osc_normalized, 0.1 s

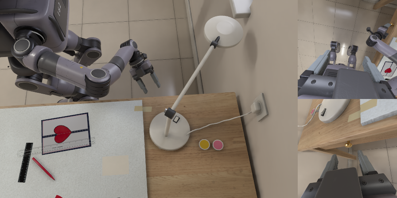R 508 -304 106, 43 -67 -61, -88 -19 -43, 58. L 403 -7 465, 0 0 -100, 0 -100 0, 94. Camera 473 -807 1186, 2 38 -92, 100 -6 -1

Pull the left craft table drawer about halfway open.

[0.011, -0.017, -0.058, -0.054, 0.006, -0.039, -0.23, 0.000, 0.000, 0.000, 0.000, 0.000, 0.000, -1.00]
